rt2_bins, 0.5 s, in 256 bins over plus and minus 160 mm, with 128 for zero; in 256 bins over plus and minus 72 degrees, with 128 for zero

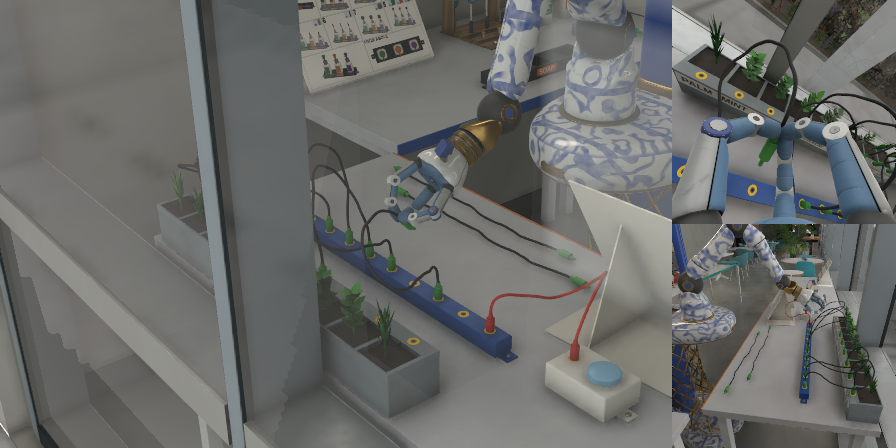R 694 135 199, 87 -4 -49, -1 -100 5, 2, tips 0 -13 131, 2 3 134, -9 6 132. Base. Camera 1644 1354 1013, -50 -73 -47, -81 59 -5

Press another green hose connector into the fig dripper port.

0 199 122 88 120 94 123 255 128 128 128 128 128 128 128 128 128 128 128 128
